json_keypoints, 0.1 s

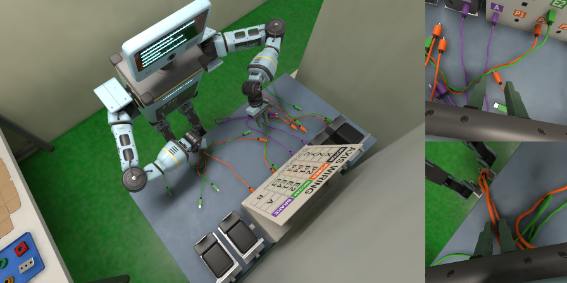R 302 -57 29, -16 13 -98, 63 78 0, 12. L 464 262 143, 50 0 -87, 0 -100 1, 31. Base. Camera 805 -272 1198, -37 23 -90, 64 76 -7
{"right": {"points": [321.6, -72.9, 146.8, 292.2, -69.9, 29.3, 312.3, -45.0, 29.3]}, "left": {"points": [403.9, 262.4, 247.2, 464.1, 236.3, 143.4, 463.9, 287.6, 143.1]}, "base": [0.0, 0.0, 0.000]}

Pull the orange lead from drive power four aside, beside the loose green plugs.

{"right": {"points": [321.3, -72.8, 141.4, 292.1, -69.9, 23.9, 312.2, -44.9, 23.9]}, "left": {"points": [404.0, 262.4, 247.1, 464.1, 236.3, 143.4, 464.0, 287.7, 143.1]}}
